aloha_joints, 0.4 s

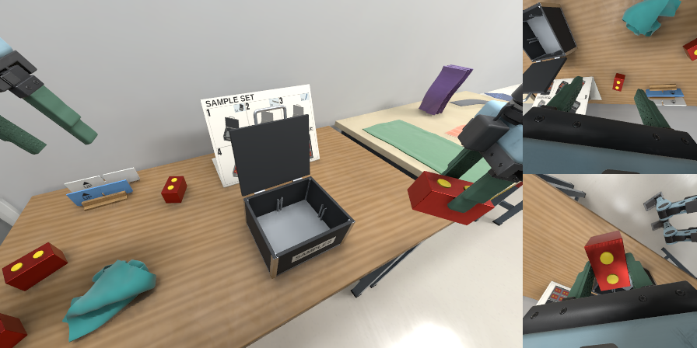R joints 154 63 -102 117 -66 97 -16, 416 -297 264, 6 5 -100, -94 33 -4, 50. L joints 150 66 -84 113 -64 100 -126, 419 299 342, 22 -21 -95, 2 98 -21, 85. Torso joints 404. Base. Head 2 41. Camera 199 3 477, 75 2 -66, 3 -100 0
[2.626, 1.154, -1.467, 1.970, -1.122, 1.740, -2.201, 0.77, 2.693, 1.101, -1.782, 2.045, -1.161, 1.695, -0.285, 0.45, 0.404, 0.000, 0.000, 0.000, 0.033, 0.716]

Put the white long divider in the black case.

[2.627, 1.155, -1.467, 1.973, -1.122, 1.739, -2.199, 0.77, 2.695, 1.100, -1.781, 2.044, -1.158, 1.698, -0.285, 0.36, 0.404, 0.000, 0.024, -0.185, 0.033, 0.716]
